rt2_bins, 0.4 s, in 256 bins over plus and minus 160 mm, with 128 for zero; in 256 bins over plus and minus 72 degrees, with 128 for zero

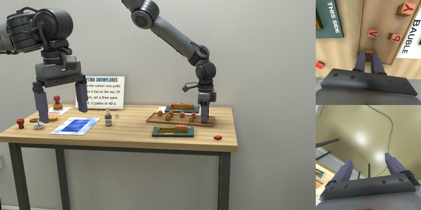R 459 -66 267, 1 1 -100, 16 -99 -1, 94. L 206 645 31, 0 0 -100, -60 80 0, 21. Base. Camera 1224 -326 507, -78 55 -28, 58 81 -3

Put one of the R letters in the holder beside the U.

0 128 128 128 128 128 128 0 128 125 152 128 128 122 255 128 128 128
